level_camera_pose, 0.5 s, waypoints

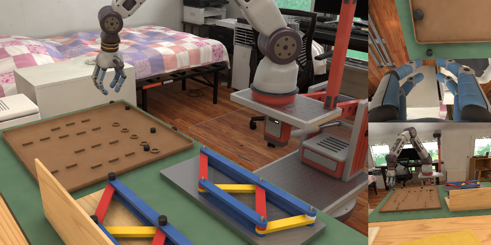R -269 446 1270, -12 98 15, -78 0 -62, 27, tips 19 -22 147, 18 21 147, -18 21 146, -18 -21 147. Base. Camera 508, 0 42 91, 100 -1 0
R433611568488598515422500438027t500500500i500500500m500500500r500500500 B500500500

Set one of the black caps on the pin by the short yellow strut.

R432622568487598516422500438026m500501500
